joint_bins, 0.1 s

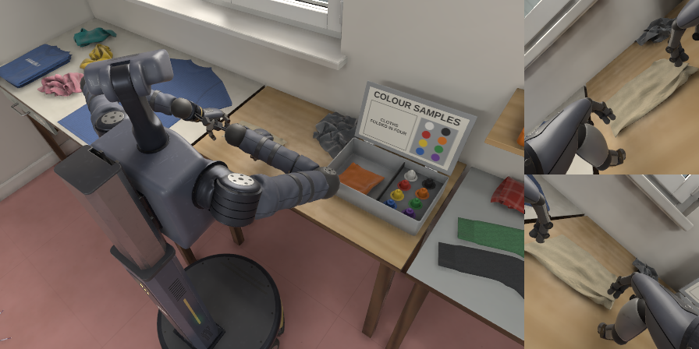R joints 57 16 -81 120 19 -105 86, 435 28 51, 7 2 -100, 100 2 7, 53, tips 15 13 124, 24 81 126, 6 81 125, -10 40 66, -21 39 60. L joints 84 71 -108 136 30 -60 79, 438 232 50, 7 -3 -100, -99 10 -7, 54, tips 15 -12 124, 23 -81 126, 6 -81 126, -10 -40 66, -22 -39 60. Torso joints 601. Base. Camera -259 -649 1006, 47 47 -75, 61 -79 -11

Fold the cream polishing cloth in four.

129 129 128 129 129 129 127 142 128 128 128 128 128 128 128 128 128 128 128 128 128 128 128 129 129 128 128 130 129 126 145 128 128 128 128 128 128 128 128 128 128 128 128 128 128 128 128 128 128 128
